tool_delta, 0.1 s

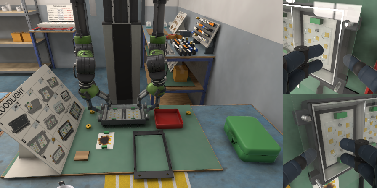R -176 510 737, 53 85 3, 85 -53 4, 32, tips 0 -27 144, 12 22 146, -12 22 145. L 17 507 748, -49 87 -3, 87 49 6, 27, tips 0 28 145, 12 -17 145, -12 -17 145. Base. Camera 1347, 1 50 87, 100 -1 0

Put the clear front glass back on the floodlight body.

R501500502502500500485t500512497i500492498m500495499 L500499502499500500485t500488496i500503499m500503499
